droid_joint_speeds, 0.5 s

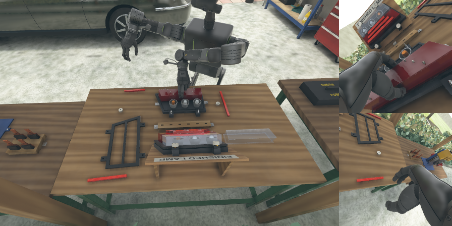R joints 140 79 -97 120 86 -90 48, 432 -358 208, -1 0 -100, 99 -14 -1, 55, tips 15 12 124, 23 81 125, 6 81 125, -10 41 66, -21 39 60. L joints 122 2 -108 112 70 -103 135, 453 -7 61, 19 13 -97, -86 -45 -23, 54, tips 16 -13 125, 21 -81 125, 7 -81 125, -10 -43 56, -22 -42 50. Torso joints 175. Base. Camera 1151 280 783, -56 -29 -77, -46 89 -1

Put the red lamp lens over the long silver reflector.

[0.00, 0.00, 0.00, 0.00, 0.00, 0.00, 0.00, 0.43, 0.000, 0.000, 0.000, 0.000, 0.000, 0.000, 0.000, 0.000, 0.000, 0.000, 0.000, 0.000, 0.000, 0.000, 0.000, 0.00, 0.00, 0.00, 0.00, 0.00, 0.00, 0.00, 0.34, 0.001, 0.047, 0.004, 0.001, -0.025, 0.001, 0.001, -0.024, 0.002, 0.000, 0.000, 0.000, 0.000, 0.000, 0.000, 0.000, 0.000, 0.001, 0.000]
